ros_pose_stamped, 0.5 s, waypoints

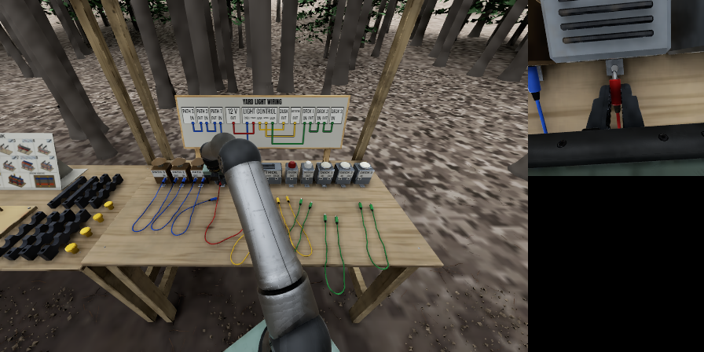R 722 -99 49, 22 -14 -96, -54 -84 0, 11. Head -33 39. Camera 4 103 665, 65 -42 -63, -54 -84 0
pose: {position: {x: 0.7225, y: -0.0995, z: 0.0490}, orientation: {x: 0.951, y: -0.279, z: 0.128, w: 0.038}}
gripper: {position: 0.0114}
head: {pan: -0.572, tilt: 0.678}

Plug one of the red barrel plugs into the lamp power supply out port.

pose: {position: {x: 0.7282, y: -0.1030, z: 0.0485}, orientation: {x: 0.949, y: -0.281, z: 0.134, w: 0.041}}
gripper: {position: 0.0004}
head: {pan: -0.574, tilt: 0.678}
